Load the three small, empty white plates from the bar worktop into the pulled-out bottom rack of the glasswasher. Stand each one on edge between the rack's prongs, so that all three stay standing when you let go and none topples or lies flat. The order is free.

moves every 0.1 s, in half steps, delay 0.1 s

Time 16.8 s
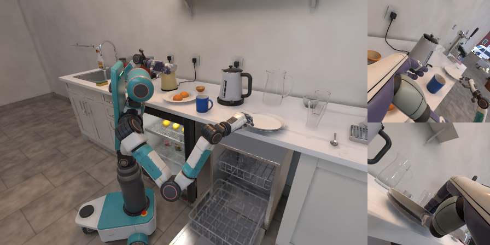C528 R569617457571558541550418528009t515538620i517562622m504563623r488564618l472562608e478675414 L459572568531533411406497466093t515510622i521397619m504395623r487394619l472398598e362613617

Rt500495502i503501500l500504500
Ri503500500r499499501
Rl500502500
R501502502
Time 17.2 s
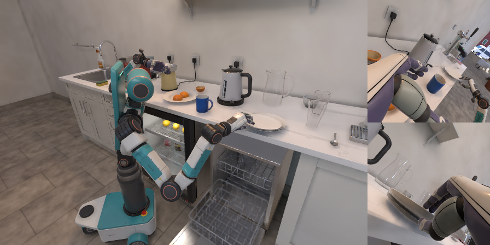C528 R569617457571558541550418528018t515531622i520564623m504564623r488566619l472567608e478675414 L459572568531533411406497466093t515510622i521397619m504395623r487394619l472398598e362613617

R505504504r500499500
R510506506
R511508508
R512510509
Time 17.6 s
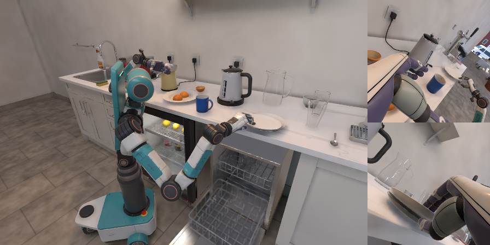C528 R571618458571558541550418528018t515531622i521564623m504564623r487565620l472567608e479675415 L459572568531533411406497466093t515510622i521397619m504395623r487394619l472398598e362613617

R514510508
hold
hold
R497498499
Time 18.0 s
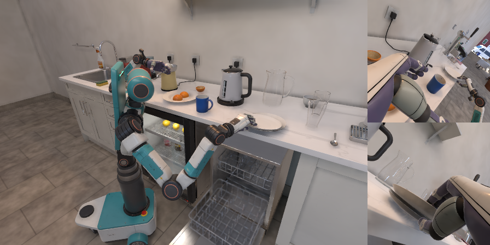C528 R573620459571558540550418528018t515531622i521564623m504564623r487565620l472567608e479675416 L459572568531533411406497466093t515510622i521397619m504395623r487394619l472398598e362613617

Rt500503500i500499500m500497500r500496500l500497500
Rt500505500i500497500m500495500r500494500l500495500
hold
Rt500504500i500497500m500495500r500494500l500495500
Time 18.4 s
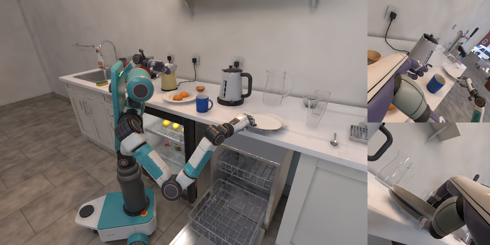C528 R573620459571558540550418528013t515534622i521562623m504561623r487561620l472564608e479675416 L459572568531533411406497466093t515510622i521397619m504395623r487394619l472398598e362613617

Rt500504500i500497499m500495500r500494500l500495500
Rt500504500i500496499m500495500r500499500l500495500
Rt500504500m500501500l500495499
Rt500504500i500501500l500495499
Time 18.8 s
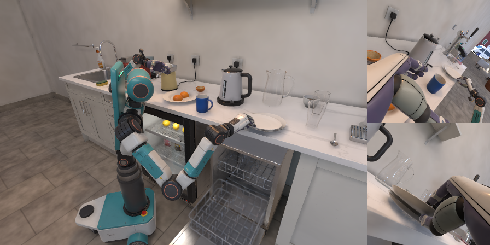C528 R573620459571557541550418528003t515539622i521558622m504557623r487558620l472558608e479675416 L459572568531533411406497466093t515510622i521397619m504395623r487394619l472398598e362613617

Rt500504500l501500500
Rt500500499i500505501m500499499r500498499l501503500
Rt502512494i500498499m500495498r501497499l501502500
Rt503523487i499490497m500491496r501495498l500499500
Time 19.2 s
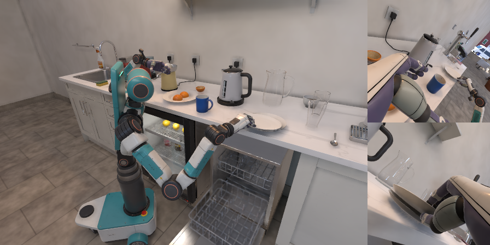C528 R573620459571558541550418528003t515542621i521561622m504558623r487558620l473559608e479675416 L459572568531533411406497466093t515510622i521397619m504395623r487394619l472398598e362613617

Rt505529483i499484495m500489496r501494498l499500500
Rt504527484m500489495
R499492498i500487496l501498500
R497480499l501499500
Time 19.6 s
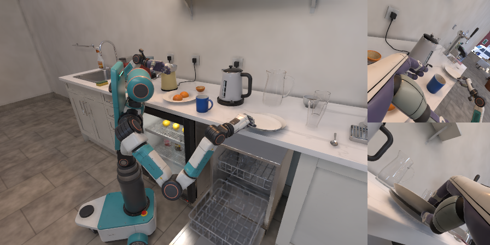C528 R573620459571558541550418528000t515544620i520558622m503557623r488558620l472559608e479675416 L459572568531533411406497466093t515510622i521397619m504395623r487394619l472398598e362613617

R496466497
R496452497l500498500
R496442497
R496434497t503525485i499485495
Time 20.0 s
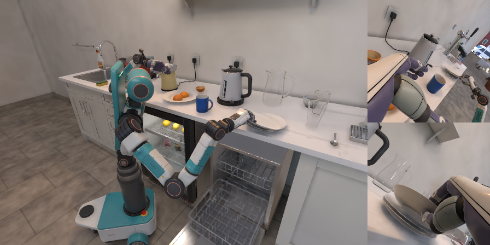C528 R573612459571558541550418528000t516545620i521559622m503556622r488556619l473557608e482671415 L459572568531533411406497466093t515510622i521397619m504395623r487394619l472398598e362613617

R496434497
R496436497501500497500
R497454499
hold
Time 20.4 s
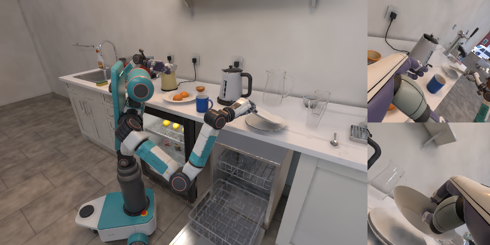C528 R573599459571558541550418528000t516545620i520560622m503556622r488554619l473557607e489663414 L459572568531533411406497466093t515510622i521397619m504395623r487394619l472398598e362613617

R500494500
hold
Rt502525486i500484494r500499500l500499500
hold
